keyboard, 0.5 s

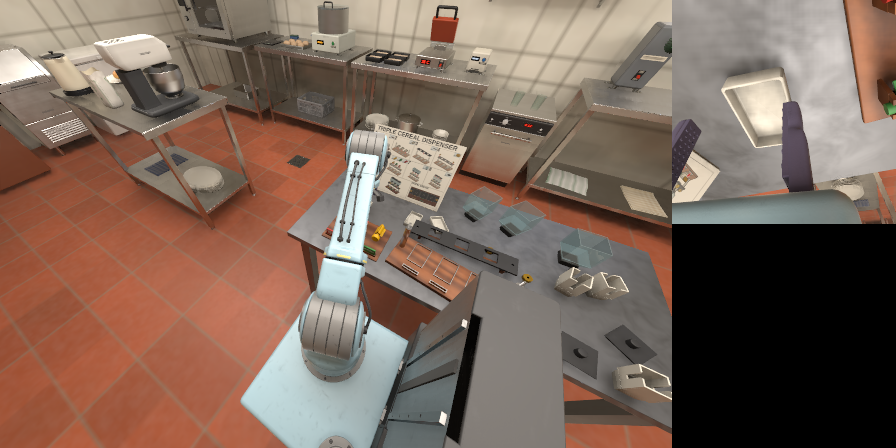R 132 719 754, 1 100 0, -67 1 -74, 72. Base. Camera 777, 0 76 65, 100 0 0

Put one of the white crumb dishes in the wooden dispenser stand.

> a4 f20 s3
